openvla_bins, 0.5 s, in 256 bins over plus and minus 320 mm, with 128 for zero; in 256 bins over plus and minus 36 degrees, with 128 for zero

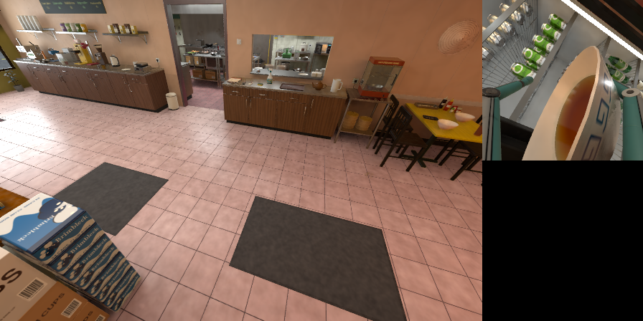R -465 993 51, -74 45 -49, 4 76 65, 140, tips 0 -76 199, 66 38 199, -66 38 199. Base. Head -143 38. Camera 982, 1 -79 -61

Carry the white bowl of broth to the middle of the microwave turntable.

128 128 128 128 128 128 181 128 128 128 128 128 128 128 128 128 121 127 129 128 128
